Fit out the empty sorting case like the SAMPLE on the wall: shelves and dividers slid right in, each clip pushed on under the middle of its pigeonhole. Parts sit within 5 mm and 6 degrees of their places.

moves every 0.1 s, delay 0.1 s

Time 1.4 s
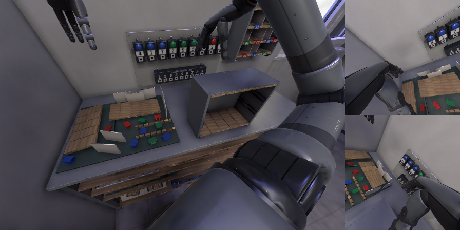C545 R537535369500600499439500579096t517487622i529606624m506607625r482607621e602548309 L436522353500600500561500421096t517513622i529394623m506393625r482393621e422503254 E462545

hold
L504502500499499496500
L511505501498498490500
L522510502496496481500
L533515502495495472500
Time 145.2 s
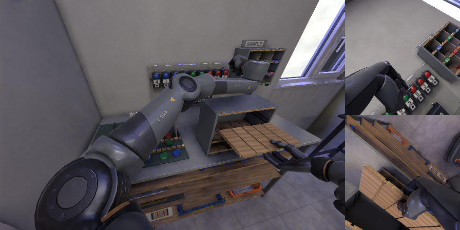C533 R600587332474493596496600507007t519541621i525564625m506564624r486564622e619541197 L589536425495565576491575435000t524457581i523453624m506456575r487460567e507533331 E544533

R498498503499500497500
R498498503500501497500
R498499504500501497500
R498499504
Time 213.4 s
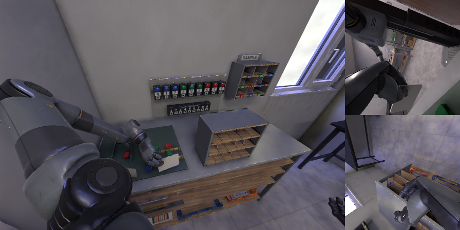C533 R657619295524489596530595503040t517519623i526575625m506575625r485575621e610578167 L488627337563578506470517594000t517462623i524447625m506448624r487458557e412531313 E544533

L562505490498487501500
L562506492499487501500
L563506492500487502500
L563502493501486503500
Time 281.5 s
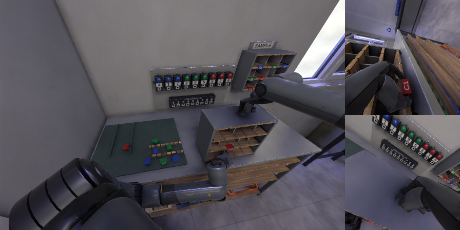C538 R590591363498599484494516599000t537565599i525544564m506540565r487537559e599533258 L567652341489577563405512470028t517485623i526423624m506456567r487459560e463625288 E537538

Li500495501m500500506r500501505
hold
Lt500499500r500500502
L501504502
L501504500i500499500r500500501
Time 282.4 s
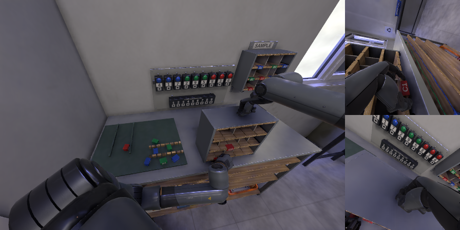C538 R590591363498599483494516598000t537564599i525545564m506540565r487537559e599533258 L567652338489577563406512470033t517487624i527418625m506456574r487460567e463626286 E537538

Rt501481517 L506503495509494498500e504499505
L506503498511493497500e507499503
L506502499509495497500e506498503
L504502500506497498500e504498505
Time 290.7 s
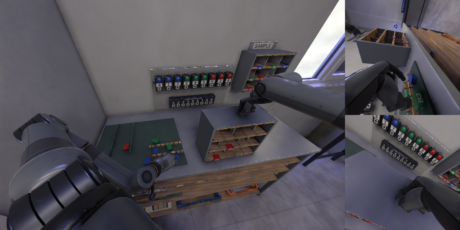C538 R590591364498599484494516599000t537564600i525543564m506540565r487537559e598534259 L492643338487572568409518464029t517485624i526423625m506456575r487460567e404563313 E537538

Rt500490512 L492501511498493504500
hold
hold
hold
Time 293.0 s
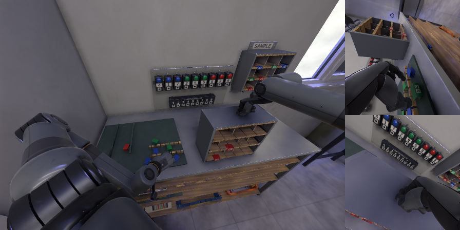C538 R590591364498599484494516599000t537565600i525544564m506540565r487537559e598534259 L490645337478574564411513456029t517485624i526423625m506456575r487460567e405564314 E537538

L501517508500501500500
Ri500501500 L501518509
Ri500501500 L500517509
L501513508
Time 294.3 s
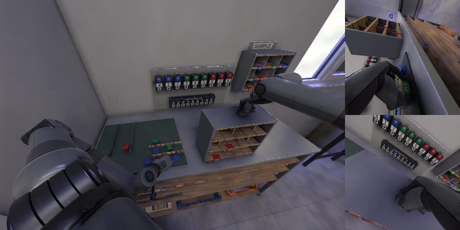C538 R590591364498599484494516599000t537565600i525545564m506540565r487537559e598534259 L489653340479573565411513457022t517479624i526426625m506456575r487460567e405569313 E537538

Lt500496499r500500499
Lt501491498i500509498m500500497r500500497
Lt501486497i499513497
Lm500500497r500500497
Lt502486497i499513497m500500497r500500497
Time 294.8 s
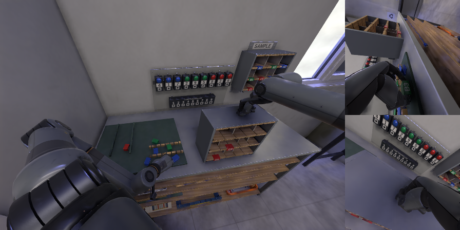C538 R590591364498599484494516599000t537565600i525545564m506540565r487537559e598534259 L489653340479573565411513457019t516478623i526428624m506456572r487460565e405569313 E537538

Lt502489498i499510498m500500497r500500497
Lm500500497r500500497
Lm500500497r500500497
L502501504i499511498m500500497
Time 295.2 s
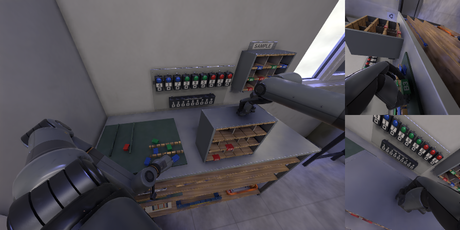C538 R590591364498599484494516599000t537565600i525545564m506540565r487537559e598534259 L489653340479573565411513457016t516476623i526430624m506456568r487460561e405569313 E537538

L502495504t502488498m500500497r500499497
L505488504499501501500t503487497i499512497m500500497
L517482502498502501500m500499498
L532479498497504500500m500499498r500499499
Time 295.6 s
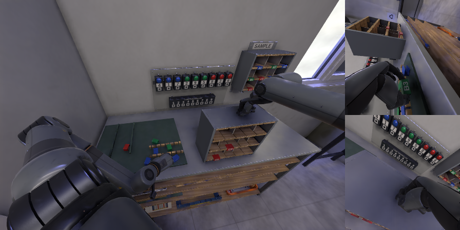C538 R590591364498599484494516599000t537565600i525545564m506540565r487537559e598534259 L490649340479573565410512458016t516476623i526431624m506456565r487459558e405566314 E537538

L546482495496505500500t502486497e515519512
L554487493496506501500e522532515
L558488492496507501500
L558487492496507500500
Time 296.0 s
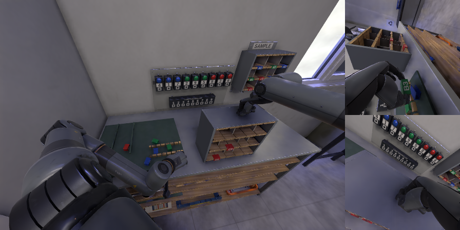C538 R590591364498599484494516599000t537565600i525545564m506540565r487537559e598534259 L510640335484577562407510464016t516476623i526431624m506455563r487458557e411574318 E537538

L557486494496506500500
L556484495497506500500
L557481495498506501500e551523516
L556480496499504501500e555517516
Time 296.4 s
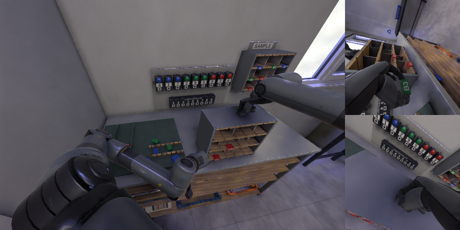C538 R590591364498599484494516599000t537565600i525545564m506540565r487537559e598534259 L534633330490579560404508473016t516476623i526431624m506455563r487458557e428589324 E537538

Rt500490512 L556480500501503500500
L557481503502502500500
L557482506503500500500
L558484508504499500500
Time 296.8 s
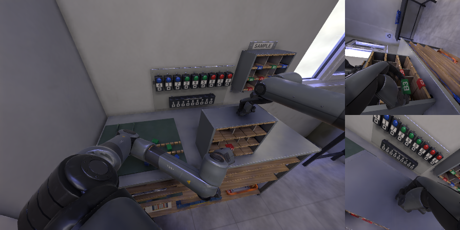C538 R590591364498599484494516599000t537565600i525545564m506540565r487537559e598534259 L561621328491577563403508477016t516476623i526431624m506455563r487458557e460596330 E537538

L559485510504499499500e558494500
L559486511505498499500e556489497
L558487513505498499500t504487497i499512497r500499499e553487493
L555489515505498499500e548485491
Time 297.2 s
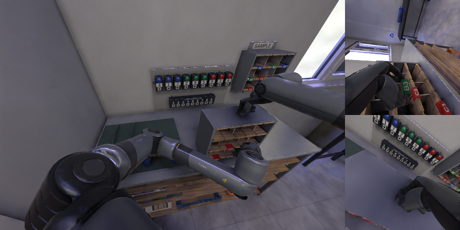C538 R590591364498599484494516598000t537565600i525545564m506540565r487537559e598534259 L582615330490572568404510475016t516476623i526431624m506455563r487458557e480594329 E537538

L541492523504499499500
L524496530502500499500
Rt499490513 L510501529501500499500
L502504522500500499500
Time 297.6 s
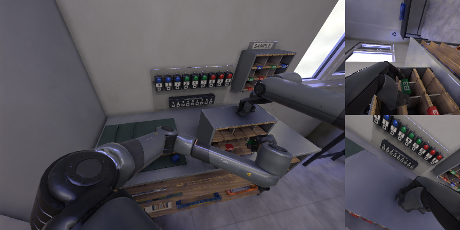C538 R590591364498599484494516598000t537565599i525545564m506540565r487537559e598534259 L597610338489568572404512473016t517476623i526431624m506455563r486457556e494588327 E537538

L501504514
hold
hold
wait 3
L502505506
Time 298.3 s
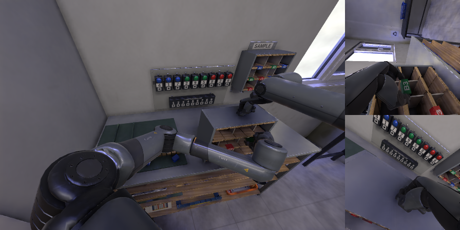C538 R590591364498599484494516599000t537565600i525545564m506540565r487537559e598534259 L597610341489568572404513474016t517476623i526431624m506455563r486457556e493588327 E537538

hold
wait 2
R502526500
R502526499 L503504506
R502526498i500500499 Lt501486497
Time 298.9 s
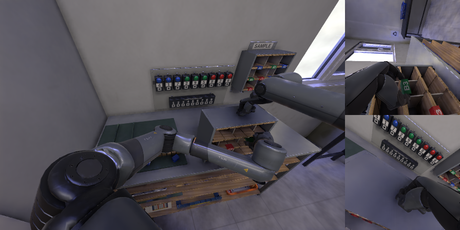C538 R590591363498599484494516599000t537565599i525545563m506540565r487537559e598534259 L597610341489568572404513474016t517476623i526431624m506455563r486457556e493588327 E537538

Rt500489513
Rt500488513
Ri500500499
Rt500487514i500500499
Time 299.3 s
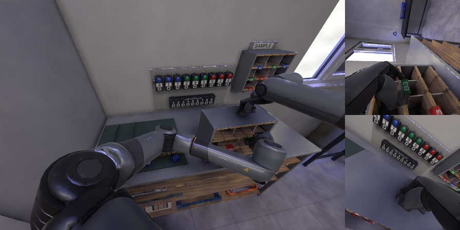C538 R590591363498599484494516599000t537566599i525546563m506540565r487537559e599534258 L597610342489568572404513474016t516476623i526431624m506455563r486457556e493588327 E537538

Ri500499500
Ri500499500
hold
Rt499486514i500501500
Ri500501500 L502504506500499501500
L502504508500497502500
Rt500485514 L502503510500496502500
L502503511500496502500
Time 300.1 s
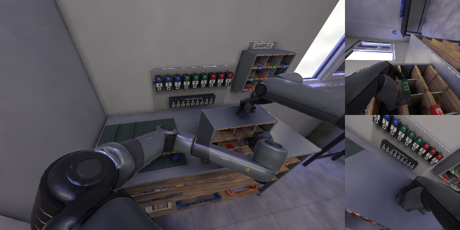C538 R590591363498599484494516598000t537566599i525547563m506540565r487537559e599534258 L597610343486568572405512471016t516476623i526431624m506455563r486457556e494588327 E537538

Rt500485515 L501504512
Ri500499501 L500503512
Rt499484515 L500504513500500500500t504487497
L501504512
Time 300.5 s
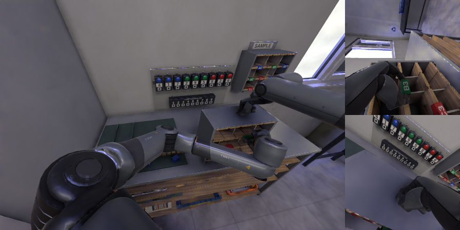C538 R590591363498599484494516598000t537566599i525547563m506540565r487537559e599534258 L596610346484567572406511468015t516475623i526431624m506455563r486457556e495587327 E537538

L501504511
R503525499
Rt500483516 L501505509
R503526499
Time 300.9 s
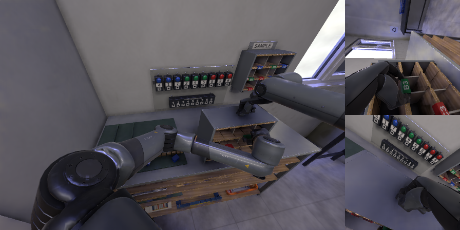C538 R590591363498599484494516598000t537566599i525546564m506540565r487537559e599534259 L596610347484567572406511469014t518474623i525432624m506455563r486457556e494587327 E537538

Lt500488498
Rt499482516 Lt500494499i499506499
Lt501500500i500501500
Lt500501500i500499500
Rt500481516 Lt500501500i500498500
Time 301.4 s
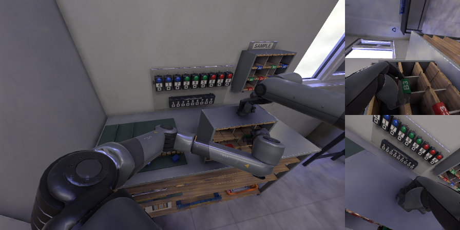C538 R590591363498599484494516599000t537566599i525546564m506540565r487537559e599534259 L596610347484567572406511469016t518476623i525432624m506455563r486457556e494587327 E537538

Lt500501500i500497501
Lt500502500i500496501
Lt500510500i501488501m500501504r500501504
Rt499481517 Lt499511500i501485501m500500506r500503506
Rt499480517 Lt499508500i502483501m500500506r500503507
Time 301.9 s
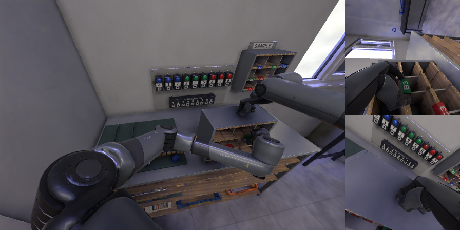C538 R590591363498599484494516599000t537566599i525546564m506540565r487537559e599534259 L596610347485567572406511469019t518479623i526431623m506456564r486458557e494587327 E537538

Li501483501m500500506r500501506
Li502484501m500500505r500500505
Li502485501m500500505
Rt500479517 L502504508m500500503
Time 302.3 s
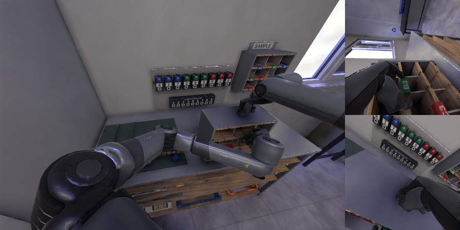C538 R590591363498599484494516599000t536566599i525546564m506540565r487537559e599534259 L596610347485567572405511469032t517487623i527420624m506456572r487460565e494587327 E537538

L502504506
L503504501i501492500
L505504494i501496500
L507504489501498498500i500504501
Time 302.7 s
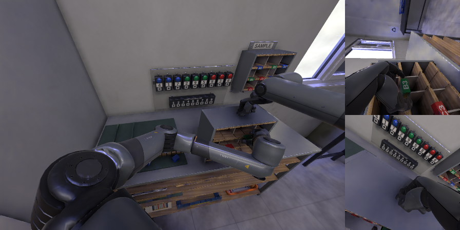C538 R590591363498599484494516599000t537565600i525546564m506540565r487537559e599534258 L596610345484567572406511469038t517487623i528409625m506456575r487460566e495587326 E537538

L508502491503495495500i499510500
L508502495504495493500i499510500
Ri500499500 L506502499503496494500
L504503501502497496500i500503500
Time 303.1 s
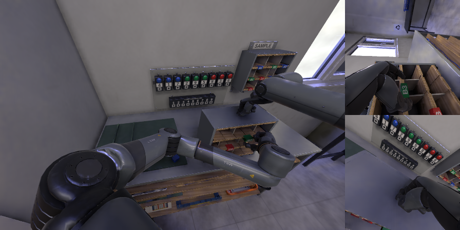C538 R590591363498599484494516599000t537565600i525546564m506540565r487537559e599534258 L598610341485565574408519464034t517487623i527417625m506456575r487460566e498589324 E537538

Rt500481516
L503503504
hold
Ri500499500 Lt500496500i500505500
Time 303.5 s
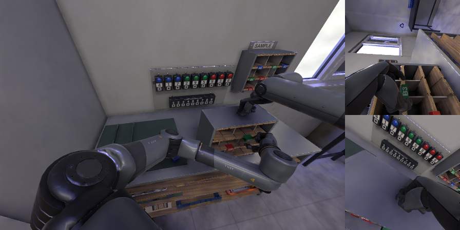C538 R590591363498599484494516599000t537565600i525546564m506540565r487537559e599534258 L598610340485564575410523462033t517487623i527420625m506456575r487460566e498589323 E537538

hold
Li500505500
Lt500496500i500505500
Rt500482516 Li500505500
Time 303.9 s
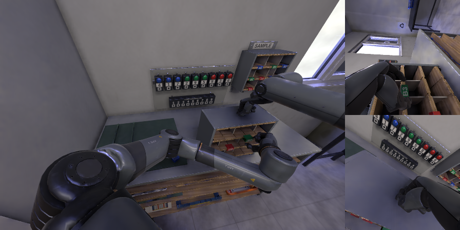C538 R590591363498599484494516599000t537565600i525545564m506540565r487537559e599534258 L599610340485564575410523463026t517483623i526425625m506456575r487460566e498589323 E537538

Ri500499500 Lt500497500i500505500
Lt500497500i500506500
Lt500496500i500505500
Li500506500
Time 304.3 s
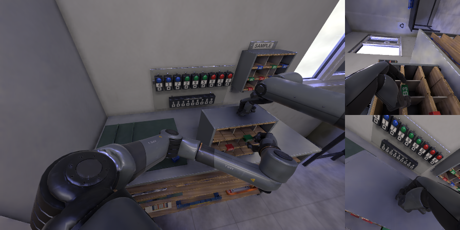C538 R590591363498599484494516599000t537565600i525545564m506540565r487537559e599534258 L599610340485564575410523463018t517479623i525433625m506456575r487460566e498589323 E537538

Ri500499500 Lt500496500i500506500
Lt500496500i500506500
Li500506500
Lt500496500i500506500
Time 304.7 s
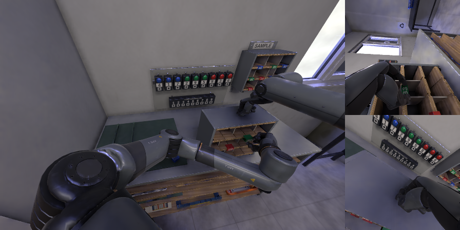C538 R590591363498599484494516599000t537565600i525544564m506540565r487537559e599534258 L598610340485564575410523463012t517475623i525439625m506456575r487460566e498589323 E537538

Lt500496500
Lt500496500
Lt500496500
Lt500496500
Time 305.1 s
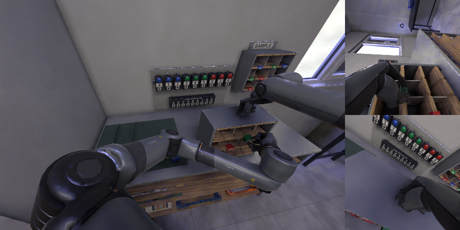C538 R590591363498599484494516599000t537565600i525544564m506540565r487537559e599534258 L598610340485564575410523463004t517471623i524444625m506456575r487460566e498589323 E537538

Lt499496500
Rt500483516 Lt499496500
Lt500496500
Li500503499
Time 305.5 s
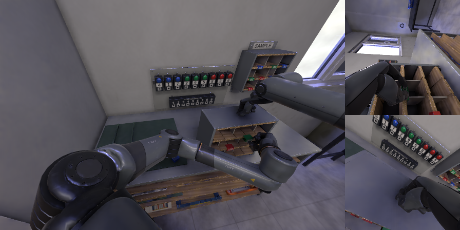C538 R590591363498599484494516599000t537565600i525544564m506540565r487537559e599534258 L598610340485564575410523463000t517466623i524444625m506456575r487460566e498589323 E537538

Lt501494498i500508497m500500498r500500498
L502503505t500499500i500499500m500501500r500500501
L502503507i500497501m500500501r500500501
L502504510m500500501
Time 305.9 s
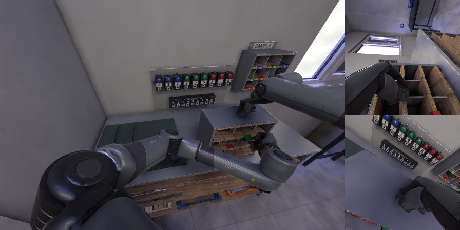C538 R590591363498599484494516599000t537565600i525544564m506540565r487537559e599534258 L598610340485564575410523463000t517463623i524445624m506457575r487460567e498589323 E537538

L501504513
L500503516e496496506
L499503520t499499500
L498503522i500497500
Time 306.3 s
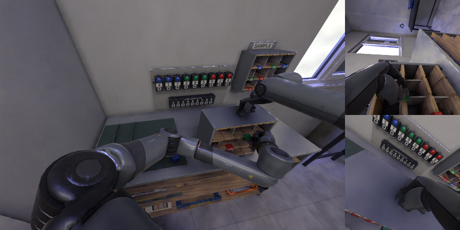C538 R589591363498599484494516599000t537566599i525545564m506540565r487537559e598534259 L598610343486564575410523463000t519464624i524447624m506456575r487460567e497588324 E537538

Rt500481516 L498504523t497499500i500496501
L498505522i500495501
L499505519t496500500
R502526499 L498505518t495500500i500495502
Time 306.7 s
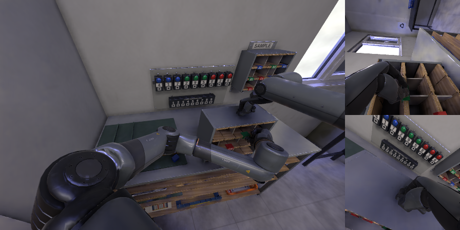C538 R589591363498599484494516599000t537566599i525545564m506540565r487537559e598534259 L598609346486565575410523463000t519463624i524446624m506456575r487460567e496588326 E537538

Li500494502
R502527499t500480517 Lt494500500
Lt493499499
Li501493502
Rt500479517 L498506515t492500499
Ri500500499 L499505507i501492503
Ri500500499 L496504495500498501500t491507500i501485503
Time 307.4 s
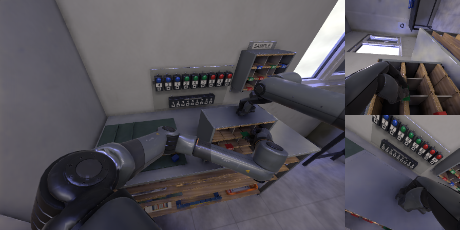C538 R589591364498599484494516599000t537565599i525545564m506540565r487537559e598534260 L598609347486565575410523463000t519463623i524446624m506456575r487460567e495588326 E537538

R503527498 L491503480500498500500t493515500i502480501
L477501473499498499500t500519500i502483499e489509500
L459499479499496498500t505518500i501487498e474511506
R502527497t500481516 L447499486499495498500t506513500e465513508
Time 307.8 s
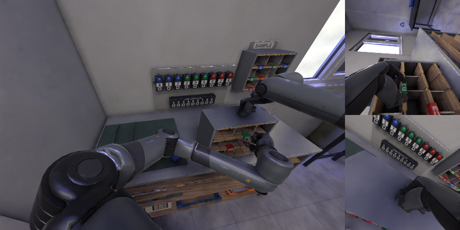C538 R590591363498599484494516599000t537564600i525545563m506540565r487537559e599534258 L592609337485565575411524461017t511475623i526426626m506456575r487460567e494591325 E537538

Rt500482516 L443499488499494498500e462513506
L442498490499493498500e463511504
L442498493499490499500e464510502
Rt500482516 L443499497500488500500
